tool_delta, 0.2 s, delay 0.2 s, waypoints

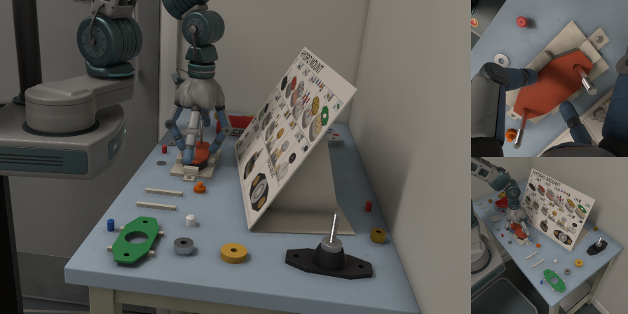R -58 385 1024, 0 100 0, 100 0 -10, 50, tips 0 -35 158, 124 0 138, 0 34 157, -124 0 138. Base. Camera 430, 3 37 93, 100 -7 0

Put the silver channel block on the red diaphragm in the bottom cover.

R509505469500500499501t500500500i500500499m500500500r500500500 B501500500
